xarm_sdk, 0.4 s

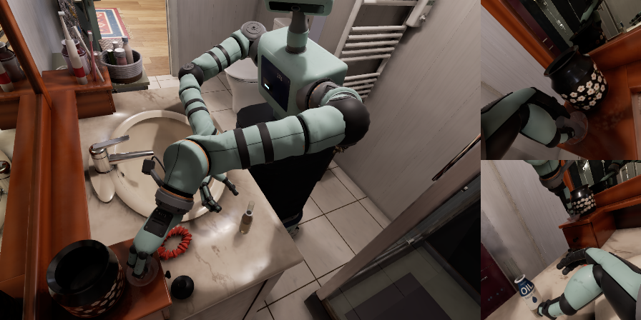R 443 324 76, -39 84 -37, 91 42 0, 58, tips 13 4 105, 20 74 105, 5 75 105. L 664 445 160, 21 8 -98, -67 -72 -20, 12, tips 13 -27 104, 20 -51 105, 5 -52 105. Camera 651 661 632, -40 -58 -71, -89 44 14
right.set_servo_cartesian([442.5, 324.1, 75.6, 179.3, -68.0, 115.7])
right.set_gripper_position(608)
right.move_thumb(13.1, 4.3, 104.9)
right.move_index(20.4, 74.3, 105.5)
right.move_middle(5.1, 74.7, 105.4)
left.set_servo_cartesian([664.0, 445.4, 160.1, -168.5, -5.7, -44.1])
left.set_gripper_position(127)
left.move_thumb(12.5, -26.7, 104.0)
left.move_index(19.7, -50.5, 105.2)
left.move_middle(4.7, -52.1, 105.0)

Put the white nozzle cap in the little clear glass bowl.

right.set_servo_cartesian([442.5, 324.2, 75.6, 179.3, -68.0, 115.7])
right.set_gripper_position(614)
right.move_thumb(12.9, 4.4, 104.9)
right.move_index(20.3, 74.7, 105.5)
right.move_middle(5.6, 74.9, 105.4)
left.set_servo_cartesian([663.6, 444.0, 159.1, -168.5, -5.7, -44.1])
left.set_gripper_position(0)
left.move_thumb(13.6, -38.6, 100.7)
left.move_index(18.4, -43.3, 102.5)
left.move_middle(4.7, -45.5, 102.2)
